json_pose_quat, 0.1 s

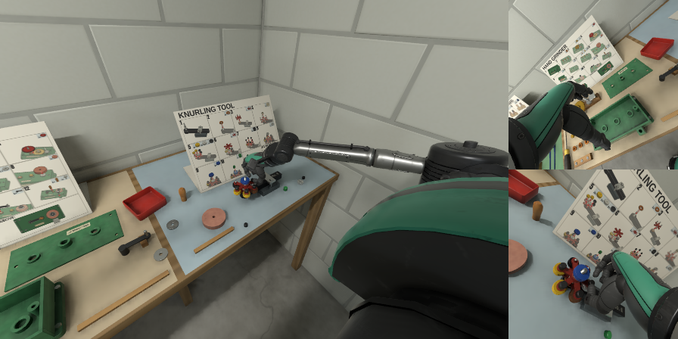R 509 -384 921, 7 0 -100, 100 3 7, 7, tips 17 31 107, 18 63 108, 6 43 74, -10 40 66, -22 39 60. L 439 264 1102, 0 0 -100, -100 0 0, 96, tips 15 12 123, 21 -106 124, 4 -106 125, -13 -107 122, -28 -104 102. Base. Head -38 34. Camera 101 -54 1369, 61 -50 -61, -61 -79 4
{"right": {"position": [0.509, -0.384, 0.921], "rotation": [0.027, 0.695, 0.718, 0.023], "gripper": 0.007, "thumb": [0.017, 0.031, 0.107], "index": [0.018, 0.063, 0.108], "middle": [0.006, 0.043, 0.074], "ring": [-0.010, 0.040, 0.066], "little": [-0.022, 0.039, 0.060]}, "left": {"position": [0.439, 0.264, 1.102], "rotation": [0.000, 0.707, -0.707, 0.000], "gripper": 0.096, "thumb": [0.015, 0.012, 0.123], "index": [0.021, -0.106, 0.124], "middle": [0.004, -0.106, 0.125], "ring": [-0.013, -0.107, 0.122], "little": [-0.028, -0.104, 0.102]}, "base": [0.000, 0.000, 0.000], "head": [-0.657, 0.598]}

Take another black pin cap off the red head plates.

{"right": {"position": [0.516, -0.382, 0.921], "rotation": [0.025, 0.630, 0.776, 0.030], "gripper": 0.006, "thumb": [0.017, 0.032, 0.106], "middle": [0.006, 0.043, 0.073], "ring": [-0.010, 0.040, 0.065], "little": [-0.021, 0.039, 0.059]}, "head": [-0.654, 0.597]}
